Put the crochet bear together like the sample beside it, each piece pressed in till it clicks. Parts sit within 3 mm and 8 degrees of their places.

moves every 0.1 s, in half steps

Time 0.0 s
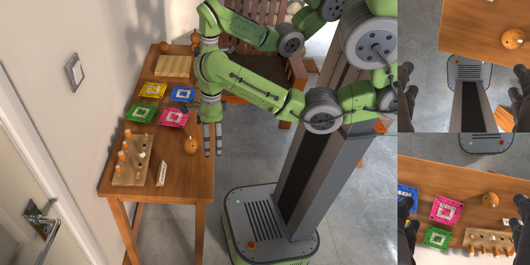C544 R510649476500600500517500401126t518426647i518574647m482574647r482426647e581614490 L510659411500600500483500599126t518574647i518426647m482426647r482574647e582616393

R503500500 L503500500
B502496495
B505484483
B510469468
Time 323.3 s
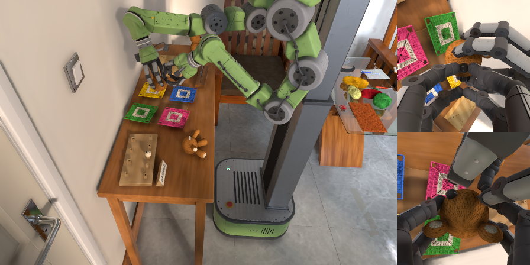C544 R461665494531589466495466406047t519470646i518533646m482532645r482470645e516615532 L471658493435568534441427535009t519512646i518488646m482493644r482506644e572651441

Ri508438460m506439462r509559458 L496506505
Ri508438460m506439462r509559458
Ri508438460m506439462r509559458 L502500501
Ri508438460m506439462r509559458
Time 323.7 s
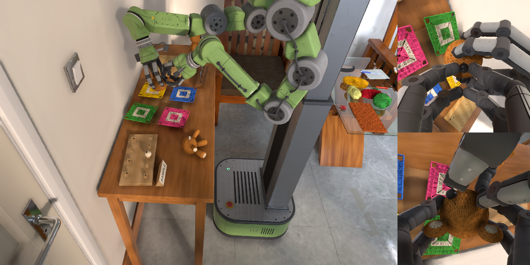C544 R461665494531589466495466406047t519470646i518533646m482532645r482470645e516615532 L471658493435568534441427535009t519512646i518488646m482493644r482506644e572652441

Ri508438460m506439462r509559458
Ri508438460m506439462r509559458 Lt500496498i500505498m500502499
Ri508438460m506439462r509559458 Lt500499500i500502500m500501500r500499500
Ri508438460m506439462r509559458 Lt500501500i500499500m500499500r500501500
Ri508438460m506439462r509559458 Lt500501500i500499500m500498500r500502500
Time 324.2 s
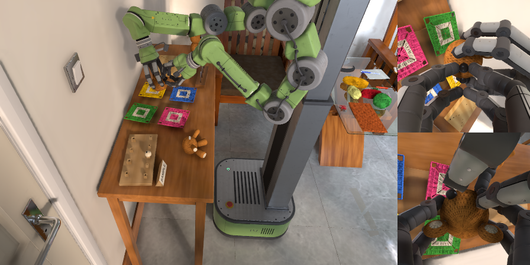C544 R461665494531589466495466406047t519470646i518533646m482532645r482470645e516615532 L471658493435568534441427535011t519513647i518487647m482492645r482507644e572652441

Ri508438460m506439462r509559458 Lt500502500i500498500m500498500r500502500
Ri508438460m506439462r509559458 Lt500502500i500498500m500497500r500503500
Ri508438460m506439462r509559458 Lt500503500i500497500m500497500r500503500
Ri508438460m506439462r509559458 Li500498500m500495501r500506501
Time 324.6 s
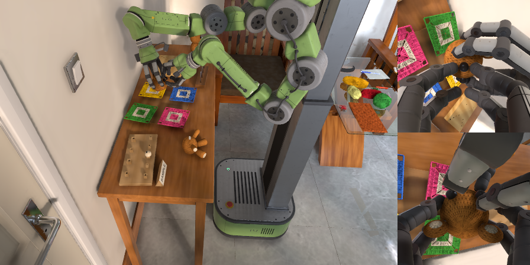C544 R461665494531589466495466406047t519470646i518533646m482532645r482470645e516615532 L471658493435568534441427535015t519516647i518484647m482489645r482510644e572652441

Ri508438460m506439462r509559458 Lt500502500m500495502r500506502
Ri508438460m506439462r509559458 Li500499500m500495502r500506502
Ri508438460m506439462r509559458
Ri508438460m506439462r509559458 Lm500498500
Ri508438460m506439462r509559458
Ri508438460m506439462r509559458 Lm500499500r500501500
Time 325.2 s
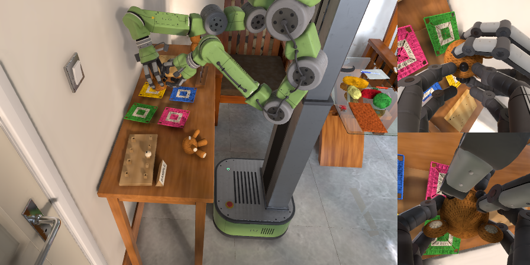C544 R461665494531589466495466406047t519470646i518533646m482532645r482470645e516615532 L471658493435568534441427535019t519517647i518483647m482483646r482517646e572652441

Ri508438460m506439462r509559458
Ri508438460m506439462r509559458
Ri508438460m506439462r509559458 L507494497
Ri508438460m506439462r509559458 L512488494497498500500
Ri508438460m506439462r509559458 L515484493496496499500
Ri508438460m506439462r509559458 L515484493494496498500
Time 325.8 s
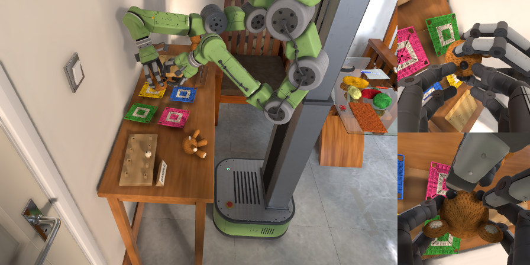C544 R461665494531589466495466406047t519470646i518533646m482532645r482470645e516615532 L472656492435569532441427535019t519517647i518483647m482483646r482517646e573651440

Ri508438460m506439462r509559458 L511490495
Ri508438460m506439462r509559458 L506496499
Ri508438460m506439462r509559458
Ri508438460m506439462r509559458
Ri508438460m506439462r509559458 Lt500497500i500503500m500502500r500498500
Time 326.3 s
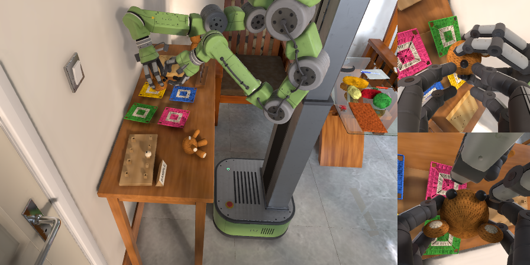C544 R461665494531589466495466406047t519470646i518533646m482532645r482470645e516615532 L473655491435570530440428536019t519517647i518483647m482483646r482517646e572651440

Ri508438460m506439462r509559458 Lt500495500i500505500m500505500r500496500
Ri508438460m506439462r509559458 Lt500495500i500505500r500496500
Ri508438460m506439462r509559458 Lt500495500i500505500m500505500r500496500
Ri508438460m506439462r509559458 Lt500495500i500505500m500505500r500496500
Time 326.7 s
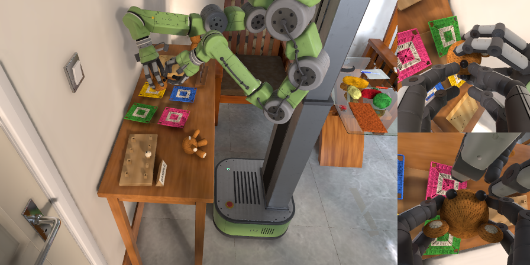C544 R461665494531589466495466406047t519470646i518533646m482532645r482470645e516615532 L473655491435570530440428536008t519512647i518488647m482488646r482513646e572651440

Ri508438460m506439462r509559458 Lt500495500i500505500m500505500r500496500
Ri508438460m506439462r509559458 Lt500495500i500505500m500505500r500495500
Ri508438460m506439462r509559458 Lt500496500i500505500m500505500r500495500
Ri508438460m506439462r509559458 Li500504500m500504500r500495500
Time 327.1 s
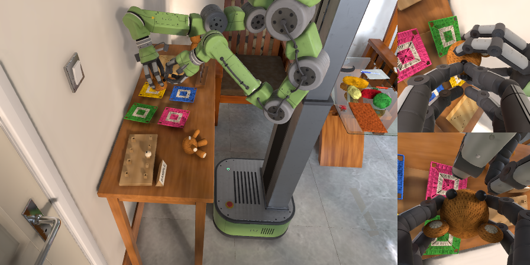C544 R461665494531589466495466406047t519470646i518533646m482532645r482470645e516615532 L473655491435570530440428536000t519506647i518492647m482493647r482508647e572651440

Ri508438460m506439462r509559458 L500500503i500503499m500502499r500499499
Ri508438460m506439462r509559458 L498502503t500495498i500507497m500506498r500494498
Ri508438460m506439462r509559458 L495506504i500507497
R503498500i508438460m506439462r509559458 L494510505500498500500i500507497m500506498
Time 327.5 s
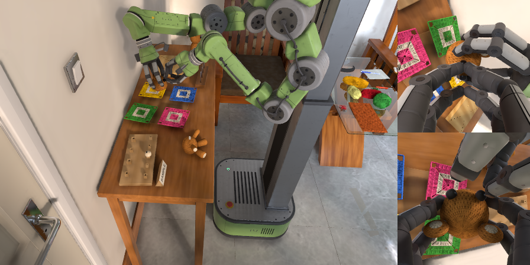C544 R461665494531589466495466406047t519470646i518533646m482532645r482470645e516615532 L472656492435570530440428536000t519506647i518493647m482495647r482507647e572651441

R505496496498500499500i508438460m506439462r509559458 L493512507r500495498
R506492495497500498500i508438460m506439462r509559458 L495512506
R507490493i508438460m506439462r509559458 L496510505t500493497i500511495m500509496r500491496
R509490491i508438460m506439462r509559458 L496510505500502497500
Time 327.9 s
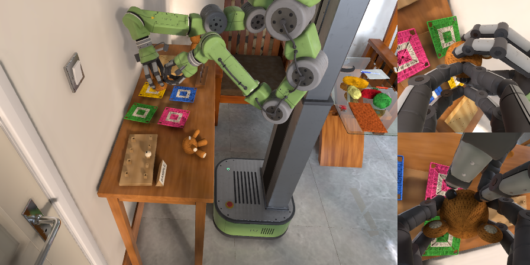C544 R461665493532588466494466406047t519469646i518533646m482532645r482470645e516615532 L471657493434569529440428535000t519505646i518492647m482495647r482507647e571651441

Ri508438460m506440462r509559458 L496510505500502497500
R506488492t499546474i500439459m500440459r500559459
hold
L496512505
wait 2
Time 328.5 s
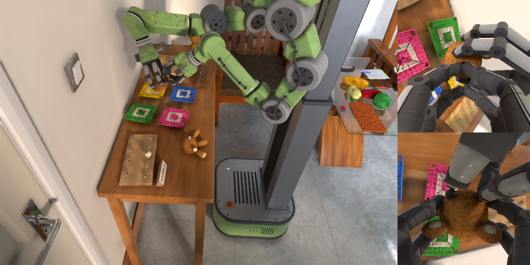C544 R461665493532588466495466406047t520469646i518532645m482531645r482469645e516615532 L471657492434570529440429536000t519505646i518492647m482495647r482507647e571651441

R505492496 L503506502m500508496r500492496
R504494498 L508498499t499501499i500505498m500501498r500498498
R502496501500500500500 L515482489504498495500t499513501i500492500m500488500r500510500
R499500504502500501500 L518466478507492490500t499520500i500482500m500480500r500518500
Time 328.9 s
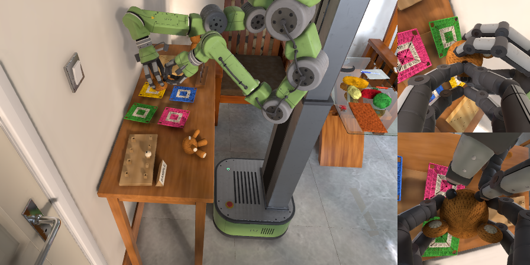C544 R461665493532588465495465406047t520469646i518533645m482532645r482470645e516615532 L472657492435570529439429536000t519506646i518493647m482494646r482507646e571651441

R501502506 L509458470511482485500t500518500i500481500m500481500r500518500
L496462468513474482500m500488500r500512500
L487464466515470479500
L485466467515470479500
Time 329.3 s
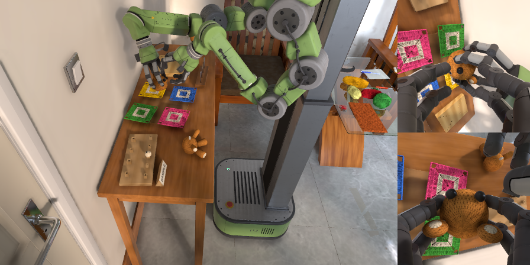C544 R461665494532588466495466406047t520469646i518533645m482532645r482470645e516615532 L473648485440576525426435517036t518526646i518474646m482475646r482525646e566648444

L485466467515472479500
L485468467514470478500
L486472465514470478500
L486476465512470479500
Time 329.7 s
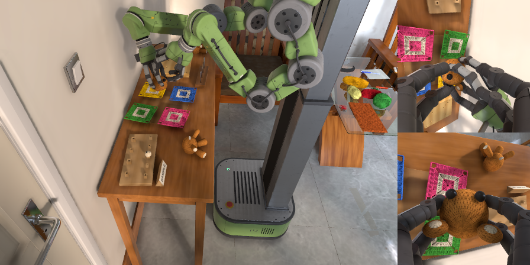C544 R461665494532588466495466406047t520469646i518533645m482532645r482470645e516615532 L469642477447582522415447494037t518526646i518474646m482474646r482526646e556644448

L485482467512468479500
L485486467511468481500
L485492467511468481500
L485496467511468481500
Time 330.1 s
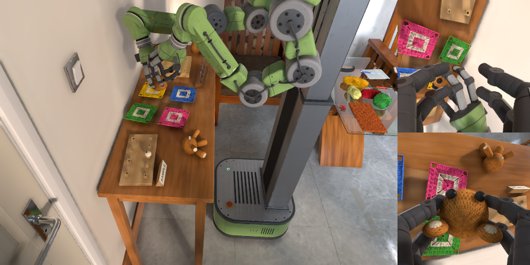C544 R461665494532588466495466406047t520469646i518533645m482532645r482470645e516615532 L466640470455587518413461470037t518526646i518474646m482474646r482526646e548638448

L483500466510466483500
L486506465508466481500
L486512465508466481500
L485516467507466483500
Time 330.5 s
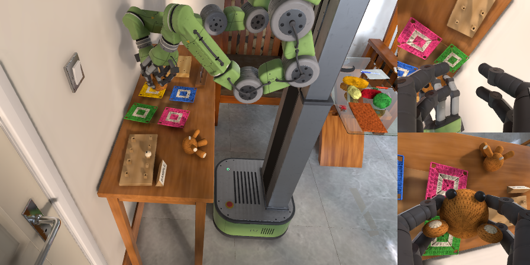C544 R461665494532588466495466406047t520469646i518533645m482532645r482470645e516615532 L462641463464592515418476447037t518526646i518474646m482474646r482526646e543634447

L485520467504466484500
L485522467504466484500
L485528467504466484500
L485532467504464484500
